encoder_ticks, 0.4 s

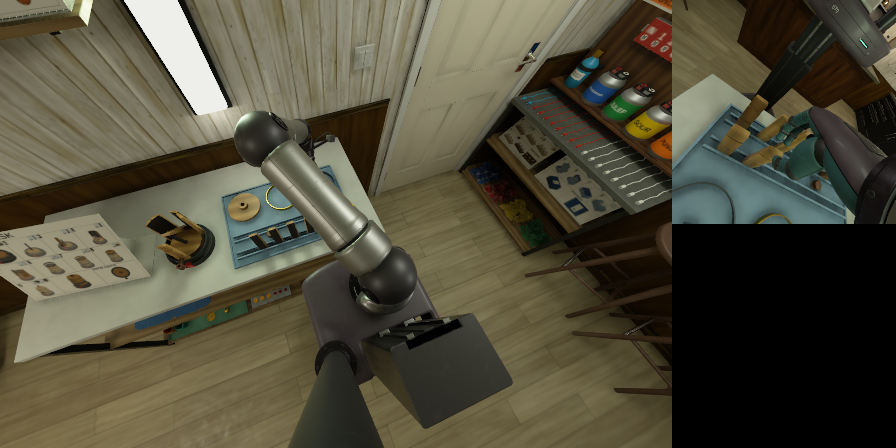R joints -27 66 -37 79 -148 -86 -18, 483 26 182, 0 0 -100, -100 0 0, 23, tips 15 28 124, 24 66 126, 6 66 125, -10 40 66, -21 39 59. Torso joints 874. Base. Camera 1 133 918, 41 -15 -90, -35 -94 0
1738,2801,1622,2942,365,1074,1844,23,15,28,124,24,66,126,6,66,125,-10,40,66,-21,39,59,874,0,0,2048

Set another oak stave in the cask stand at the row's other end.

1749,2841,1636,2923,382,1098,1842,13,15,33,124,24,60,126,6,61,125,-10,40,65,-21,39,59,874,0,0,2048
